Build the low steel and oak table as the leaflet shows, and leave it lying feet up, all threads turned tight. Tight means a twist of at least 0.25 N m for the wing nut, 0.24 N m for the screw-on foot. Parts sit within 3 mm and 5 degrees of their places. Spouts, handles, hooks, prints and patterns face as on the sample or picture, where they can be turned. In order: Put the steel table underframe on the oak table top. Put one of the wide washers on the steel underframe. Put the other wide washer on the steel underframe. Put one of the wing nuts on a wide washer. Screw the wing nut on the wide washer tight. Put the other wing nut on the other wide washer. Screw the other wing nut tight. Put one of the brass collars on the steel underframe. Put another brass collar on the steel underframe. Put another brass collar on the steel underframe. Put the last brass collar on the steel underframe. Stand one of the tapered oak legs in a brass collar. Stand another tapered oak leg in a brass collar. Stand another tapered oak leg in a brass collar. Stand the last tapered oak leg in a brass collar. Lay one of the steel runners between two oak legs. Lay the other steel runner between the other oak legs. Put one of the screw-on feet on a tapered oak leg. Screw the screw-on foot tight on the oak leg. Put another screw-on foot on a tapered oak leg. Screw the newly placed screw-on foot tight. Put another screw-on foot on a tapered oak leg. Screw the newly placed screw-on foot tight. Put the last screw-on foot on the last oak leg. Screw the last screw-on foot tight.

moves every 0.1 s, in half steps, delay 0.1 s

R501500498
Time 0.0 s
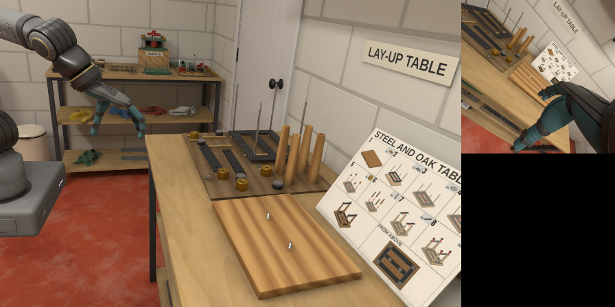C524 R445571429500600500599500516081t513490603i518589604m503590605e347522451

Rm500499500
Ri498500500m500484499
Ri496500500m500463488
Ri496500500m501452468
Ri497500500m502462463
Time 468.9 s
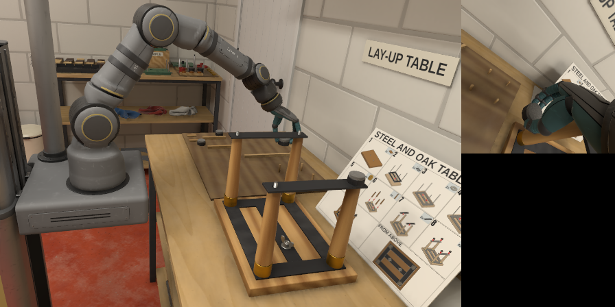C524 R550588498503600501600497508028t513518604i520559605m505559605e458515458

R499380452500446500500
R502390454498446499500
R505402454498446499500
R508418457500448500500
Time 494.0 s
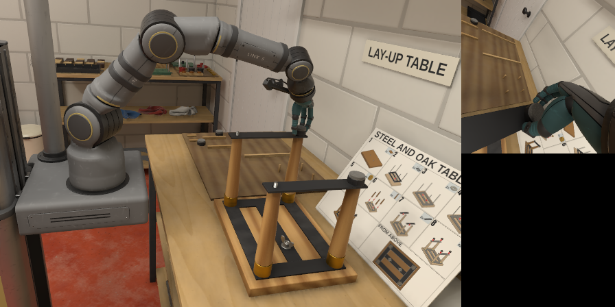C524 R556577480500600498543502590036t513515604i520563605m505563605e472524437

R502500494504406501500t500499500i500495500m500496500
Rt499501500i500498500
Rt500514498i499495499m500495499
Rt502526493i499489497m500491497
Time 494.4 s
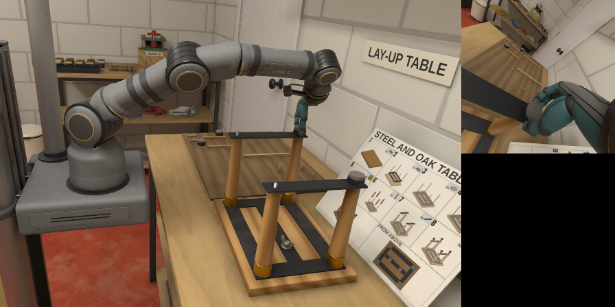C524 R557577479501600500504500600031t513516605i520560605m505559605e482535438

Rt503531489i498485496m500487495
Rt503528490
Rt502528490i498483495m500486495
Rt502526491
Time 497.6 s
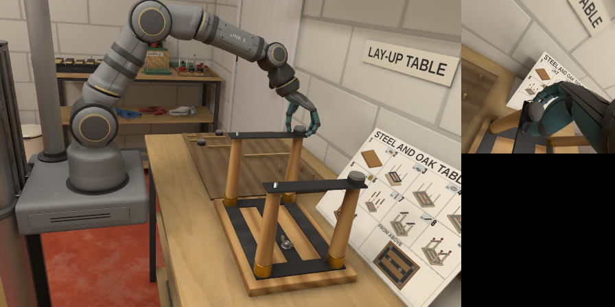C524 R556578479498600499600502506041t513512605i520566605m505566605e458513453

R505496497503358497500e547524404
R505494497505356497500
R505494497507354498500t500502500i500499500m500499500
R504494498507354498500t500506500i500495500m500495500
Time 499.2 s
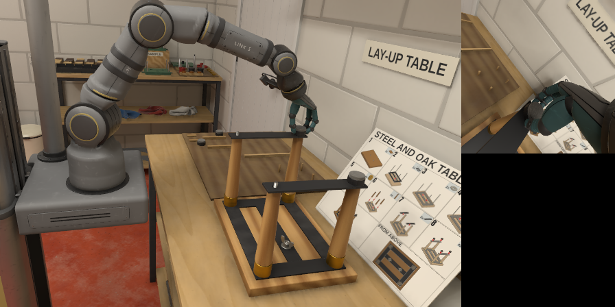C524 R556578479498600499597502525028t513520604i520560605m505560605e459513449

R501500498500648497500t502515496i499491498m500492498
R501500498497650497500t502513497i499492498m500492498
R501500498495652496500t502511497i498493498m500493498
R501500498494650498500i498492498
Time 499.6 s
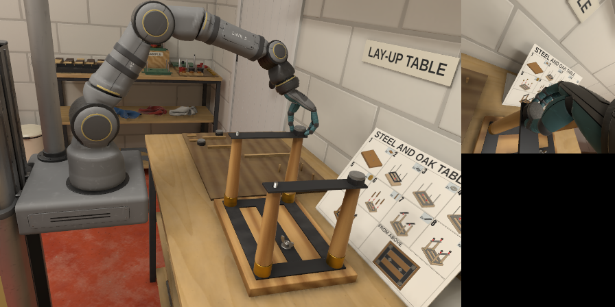C524 R556578479498600502586502449029t513518604i521559605m505560605e460517463

R501500498496646499500t502515496i498491498m500492497
R500500500496626499500t501511498i499495499m500496499
R499500502497584500500t500503500i501500500m500500501
R497500503497538500500t501500500i501502500m500502500
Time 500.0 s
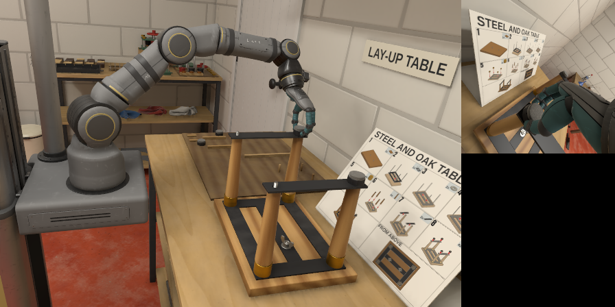C524 R557578479500600501533501406030t511517604i520558605m505559605e473532473

R497500500499502502500t502500500i500503500m500502500
R497500500500470500500t502499500i500503500m500502500
R500500500500430500500t501498500i500503500m500503500
R498500499500394500500t500496500i500504500m500505500
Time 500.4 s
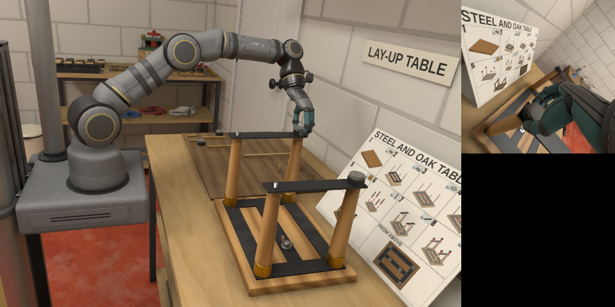C524 R557578479500600500541500409034t513515604i521562605m505562605e470529472

R498500499500370500500m500504500
R497500500500360500500t500498500i499503500
R497500500501356498500
R497500500501356498500
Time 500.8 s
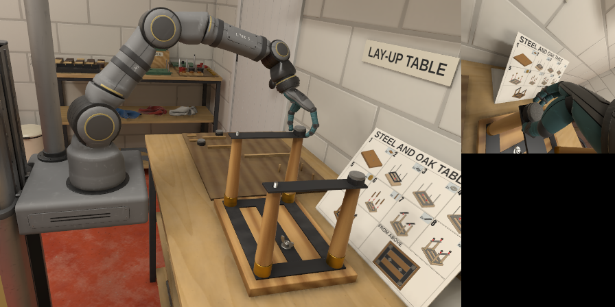C524 R556578479498600500591502459041t513512604i520566605m505566605e459516462

R498498499501358498500
R501498498500358497500
R504496498501358496500m501499500
R505496497503358497500e557536404
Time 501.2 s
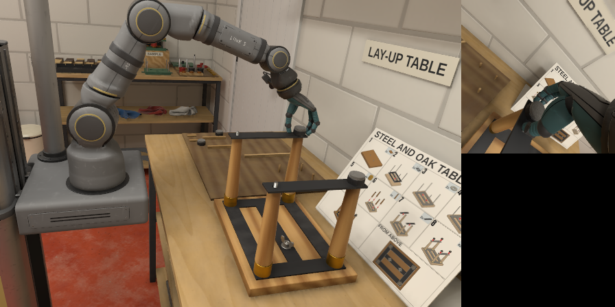C524 R556578479498600498594502534041t514512604i520566605m505566605e459514449

R505496497504356498500
R504494498506354500500t499505500i500496500m500496500
R504494498506352500500m500495500
R503496497506366500500i500495500m500495500
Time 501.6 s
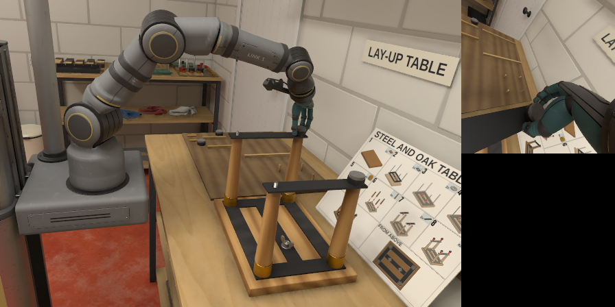C524 R556578480500600498543502590036t513515605i520563605m506563605e472524437

R502500494504406501500t500499500i500496500m500495500
Rt500499500i500496500
Rt500508499i500498500m500497499
Rt501520495i499493498m499492497
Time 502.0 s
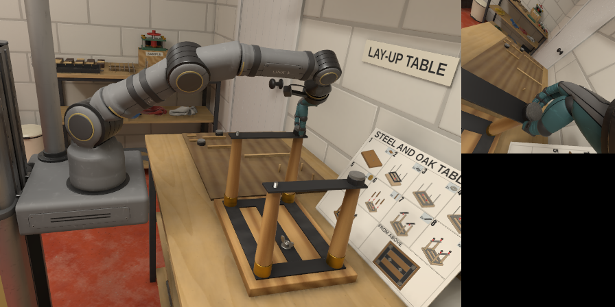C524 R557578479500600500504500600032t513515605i520560605m506559605e482535438

Rt502531490i499487497m499487495
Rt502530489i498485496m499486494
Rt502530489i498484495m500484493
R498500499500502500500t502529490i498484496m500484494
R500500500500516500500t501524493i499487497m500487496
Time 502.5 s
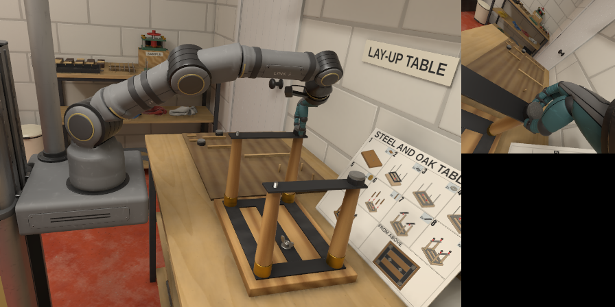C524 R556578479500600500504500600028t514519604i520559605m505559605e482536438

R500500500500556500500t500517496i499491498m500491498
R500500500500598500500t500516496i499493498m500492498
R498502499500630500500t501515497m500493498
R500502497500644500500t501511498i499496499m499494498
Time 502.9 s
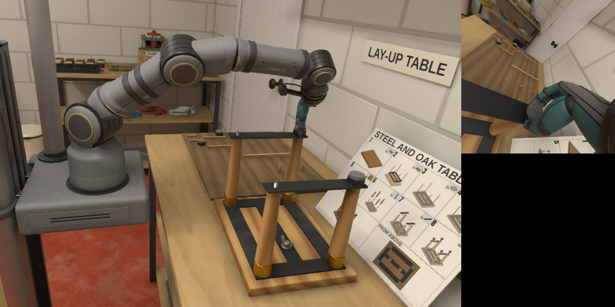C524 R556578479500600499534501594028t512517604i520558605m506559605e472524437

R498502496500646500500
R498502496500644497500t503515497i499494499m499492498
R500502497500642497500t504520495i499492498m500490497
R500500497500642497500t504523494i499489498m500487496
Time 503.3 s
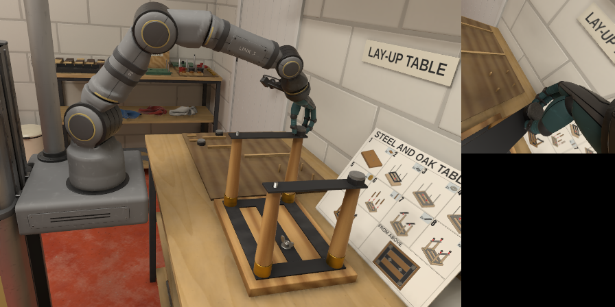C524 R556578479498600499590502543029t512518604i520559605m505559605e460514448

R501500498500646497500i499488497
R501500498500648497500t503521494
R501500498497650497500t502520494i498489497m500488496
R501500498495652496500t502519494
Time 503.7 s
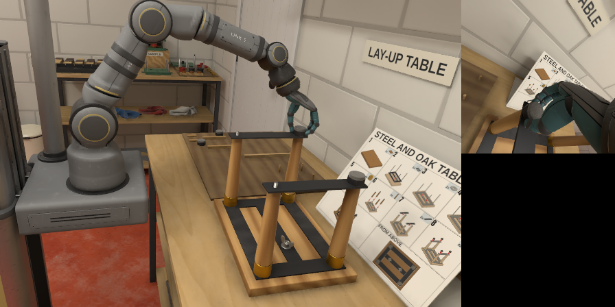C524 R556578479498600502594502467028t513519604i521559605m505559605e459516461

R501500498494648498500t502518495i498491498m499489497
R500500500494642498500t502516496i499493498m499492497
R499500502496606499500t501508499i500498500m500497499
R499500502497560500500t500501500i500501500m501501500
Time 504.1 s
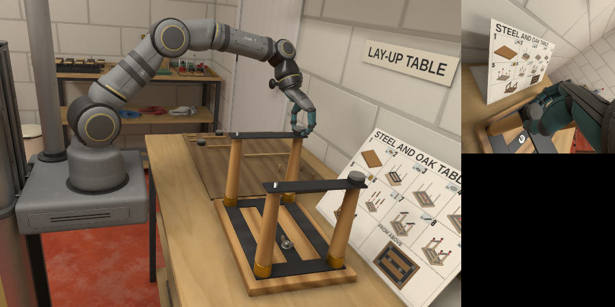C524 R557578479500600501544501410028t513517604i520558605m505558605e471531472

R497500500499518502500t501500500i500502500m501502500
R497500500499488502500t502499500i500503500m500502500
R498500499499450502500t502499500i500503500m500502500
R500500500500410500500t501496500i500505500m500505500
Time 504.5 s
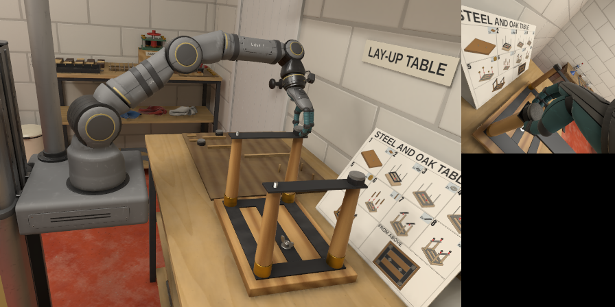C524 R556578479500600500532500405033t513515605i520560605m506561605e472531473

R498500499500378500500m500505500
R497500500500362500500
R497500500500356500500t499499500i500502500
R497500500501356498500t499500500
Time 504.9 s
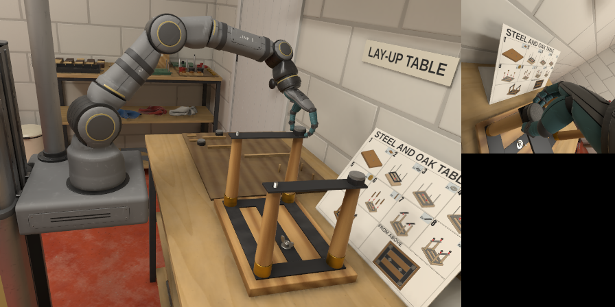C524 R556578479499600500582501442041t513512605i520565605m506565605e460517463

R499498502501356498500t499501500
R500498500501358498500
R501498498500360497500
R504498495503358497500
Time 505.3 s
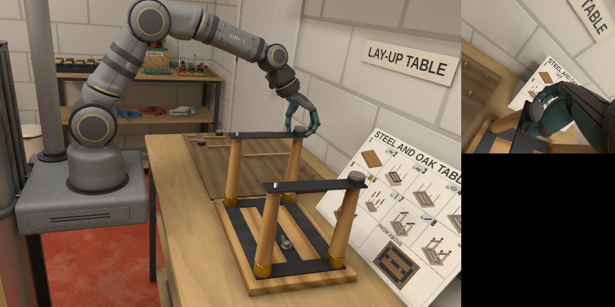C524 R556578479498600499599502516041t513513605i520566605m506566605e458514450

R505498497504356498500
R507496498507354498500t499501500i500499500m500499500
R506496500507354498500t500505500i500495500m500495500
R504496498506354500500t500505500
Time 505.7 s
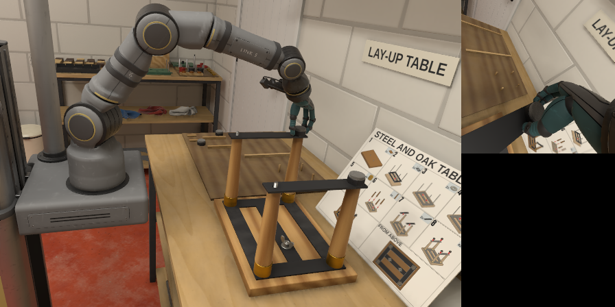C524 R556578479499600498560502580040t513513605i520565605m506566605e470522439

R501498496506386500500t500505500m500495500
Rt500499500i500496500m500495500
R500502497502502501500t499502499i500501500m500499500
R498500499502566501500t500514497i499495499m500495498
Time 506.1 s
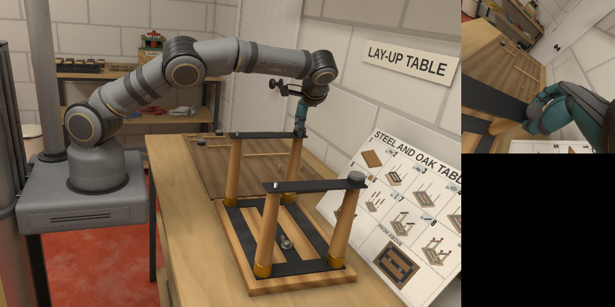C524 R556578479501600500507500600032t514515605i520560605m506560605e480533438

R498500499499614502500t502527492i499490497m499490496
R497500497500638500500t503532489i498486497m499486495
R498500499500646500500m499487495
R498500499501648498500t504531489i498486497m500485495
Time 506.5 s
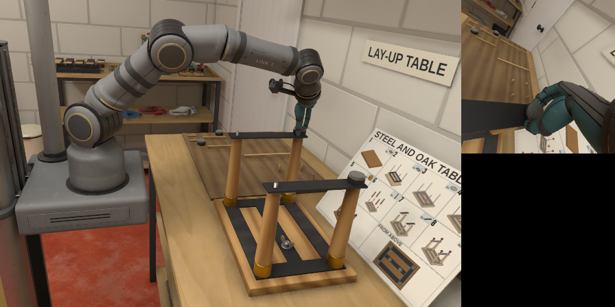C524 R556578479499600499559501581028t512518604i520559605m505559604e466519440

R500500497501646498500
R500500497501644498500t504528490m500486495
R501500498500644497500t504523493i499489497m499488496
R501500498500646497500t504519495i499491498m499490497
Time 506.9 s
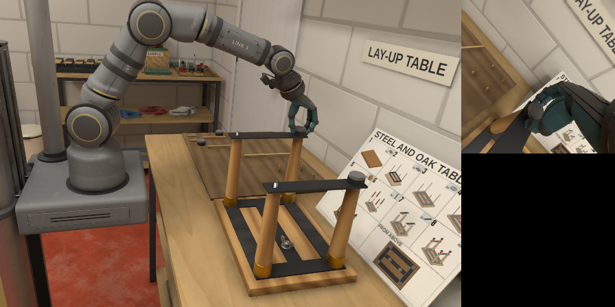C524 R556578479498600500599502516028t512519604i520559605m506560605e458513453

R503498500498650496500t503516496i499492498m499492497
R503498500495652496500t503514497i499493499m500493498e548556585
R503498500495652496500t502514497
R503498500495648496500t502516496m500493498
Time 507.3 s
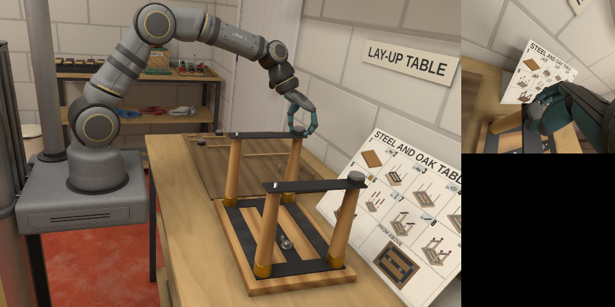C524 R556578479498600501581502441029t513518604i520559605m505559605e463520466

R501498498497626497500t502511498i499496499m500496499
R500500500496584499500t501503500i500500499m500499500
R500500500497538500500t502500500i500502500m500501500
R500500500499504502500t502499500i500503500m500502500
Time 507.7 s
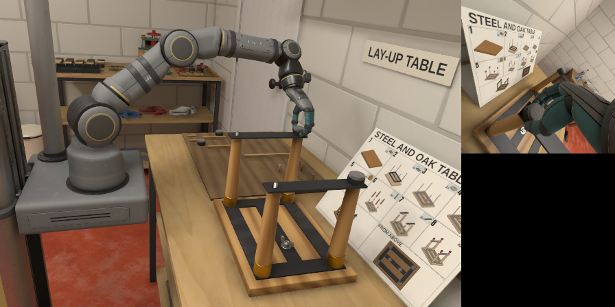C524 R556578479500600500531500405030t510516605i520559605m505560605e473534473

R500500500500470500500t502499500m500502500
R498498499500430500500t501498500i500503500m500503500
R498498499500394500500t501496500i500504500m500505500
R497498497500370500500t501496500i500504500m500504500
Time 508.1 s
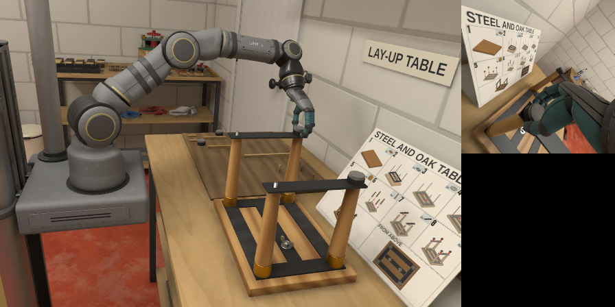C524 R557578479500600500548500412035t512514605i520562605m505562605e467525470

R497500500500358500500
R497500500500356500500t500499500
R497500500501356498500t500501500
R498498499501358498500
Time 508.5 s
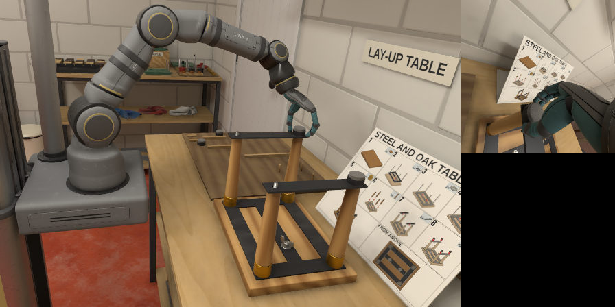C524 R556578479498600500595502468042t513511605i520565605m505566605e458514458

R501500498501360498500
R504498495501358496500t499501500
R505498497503356497500
R505498497505354497500t498501500
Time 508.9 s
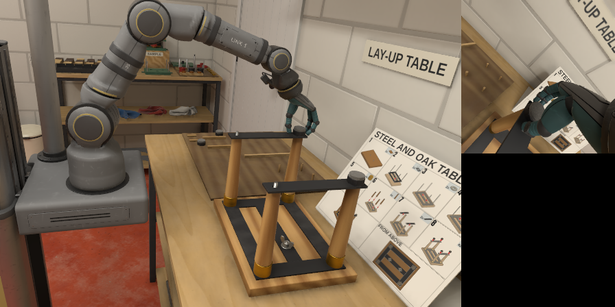C524 R555578479498600498591503542040t514513605i520565605m505566605e461515445

R506496500507354498500t498504500i500496500m500496500
R504496498506354500500t499505500m500495500
R503496497506366500500i500496500m500495500
R502500494504406501500t500499500i500496500m500495500
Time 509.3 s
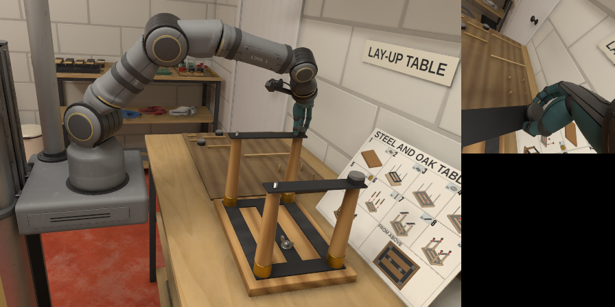C524 R556578480500600498534502594034t513515605i520562605m505562605e476528438

Rt500499500i500496500m500496500
Rt500508499i500498500m500497499
Rt501521495i499493498m500493497
Rt502531490i498487497m500488495
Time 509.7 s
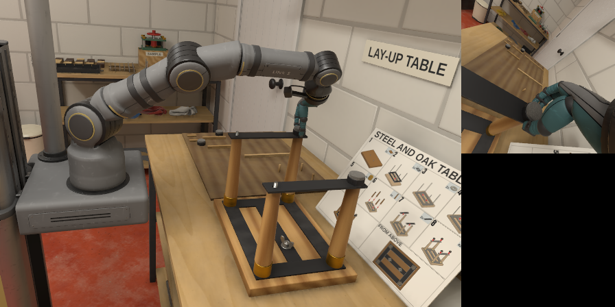C524 R557578479500600500504500600030t513517605i520560605m505559605e482535439

R498500499t503530489i498485496m500487495
Rt503529489i498484495m500485494
hold
Rt504529489i499483495
R498500499500504500500
R497498500500536500500
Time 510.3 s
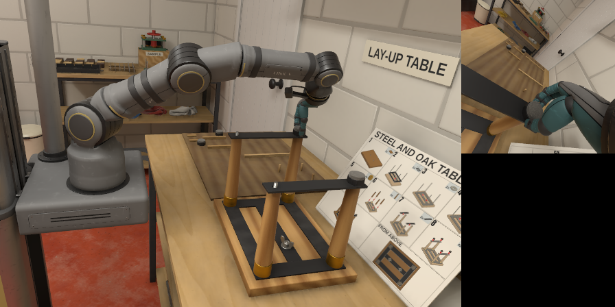C524 R557578479500600500504500600027t512520604i521560605m506558604e482535439

R497498500500580500500
R497498497500588500500
R497500497500566500500t506531488
hold
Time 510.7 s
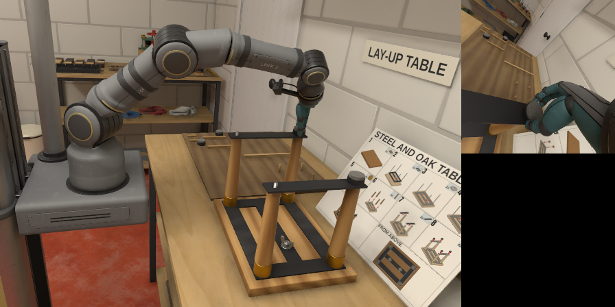C524 R556578479500600500540500592026t510519604i521558605m506558604e473524437

hold
hold
Rt509530488m498485494
hold
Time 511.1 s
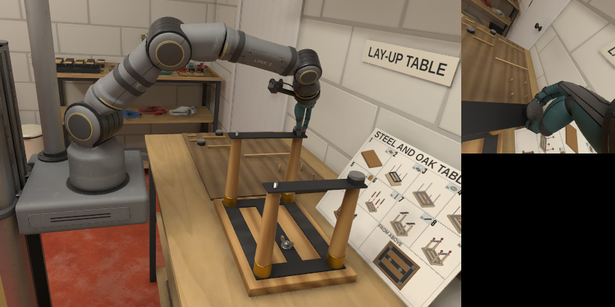C524 R556578479500600500545500589026t510520604i521559605m506559604e471523437

R500498500500516500500
R500498500500540500500t510531488
R500498500500560500500
R500498500500570500500
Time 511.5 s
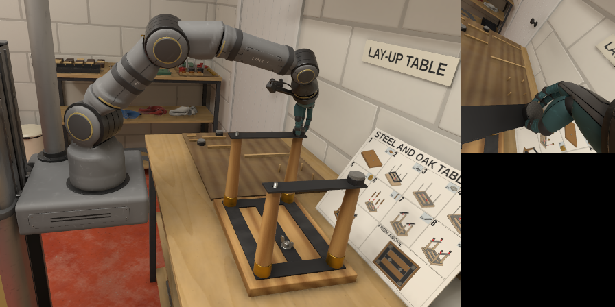C524 R556578479500600500558500581026t511519604i521559605m505558604e468520439

R500498500501558498500
R500498500501538498500
hold
R500498500
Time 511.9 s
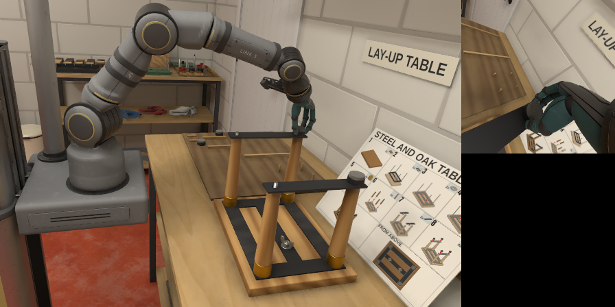C524 R556578479500600500576500565026t511519604i521559605m505558604e464516442

hold
hold
R499498502500518500500t510531487i496484495
R499500502500534500500
R499498502500548500500
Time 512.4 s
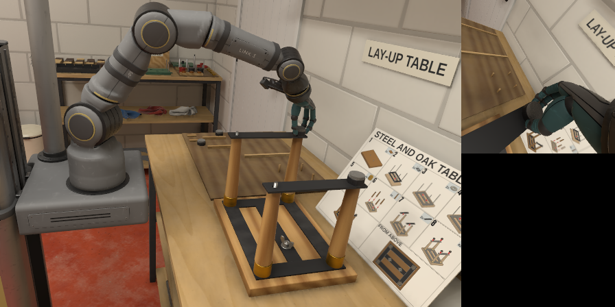C524 R556578479500600500579500561026t512519604i520559605m505558604e462516443

R499498502500552500500
R500498503500540500500
hold
R502498501
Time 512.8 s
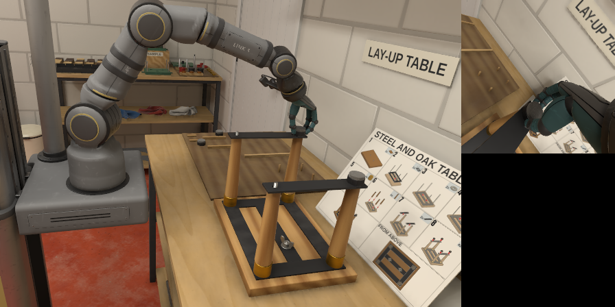C524 R556578479500600500591500541027t512519604i519559605m505558604e459514447

hold
hold
hold
R502498501500514500500
R502498501500528500500
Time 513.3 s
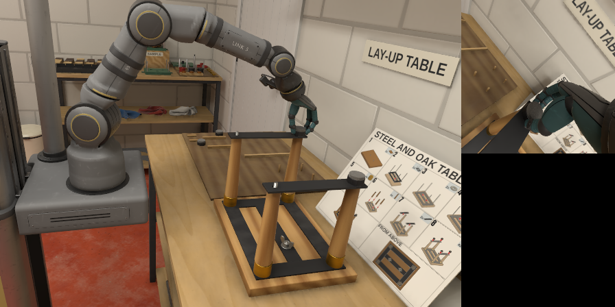C524 R556578479500600500592500539027t512519604i519559605m505558604e459514447

R502498501500538500500
R502498501501540498500
R502498501501530498500
hold
